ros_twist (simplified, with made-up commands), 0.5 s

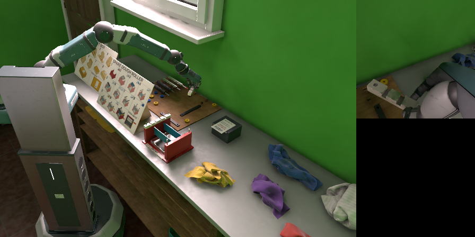R 254 -713 1060, 40 0 -92, -32 -94 -14, 5, tips 15 33 124, 15 63 125, 7 44 69. Base. Camera -1179 -617 1890, 80 -1 -59, 0 -100 2

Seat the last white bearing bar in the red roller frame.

twist: {linear: {x: -0.105, y: 0.002, z: -0.011}, angular: {x: 0.00, y: 0.00, z: -0.14}}
gripper: {position: 0.000}
thumb: {thumb_x: 0.000, thumb_y: 0.000, thumb_z: 0.000}
index: {index_x: 0.000, index_y: 0.000, index_z: 0.000}
middle: {middle_x: 0.000, middle_y: 0.000, middle_z: 0.000}
cmd_vel: {linear: {x: 0.000, y: 0.000}, angular: {z: 0.000}}
